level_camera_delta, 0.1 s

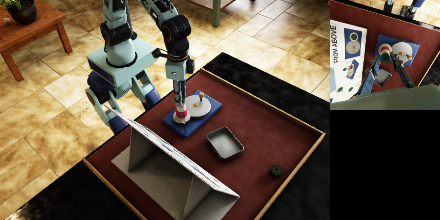R -4 775 775, 0 100 0, 27 0 96, 37. Base. Camera 1853, -6 73 68, 100 8 0

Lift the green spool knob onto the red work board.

R500500500501551500500 B500500500
